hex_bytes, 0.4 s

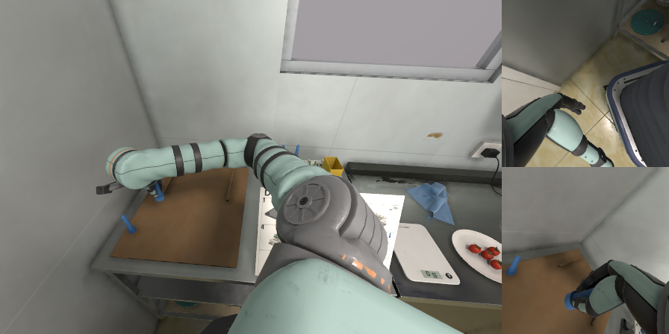R -272 455 398, 0 100 0, -22 0 97, 8, tips 13 27 104, 18 47 105, 4 49 105. L -213 960 -278, 69 72 4, 72 -68 -11, 81, tips 13 10 103, 18 -89 104, 3 -90 105. Base. Head -58 41. Camera 1497, 2 66 75, 100 -3 0

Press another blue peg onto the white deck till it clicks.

3909857747F97FC8F2FFF800800800800800800800800800800800800800800800000800800800800800800800800800800800800800800
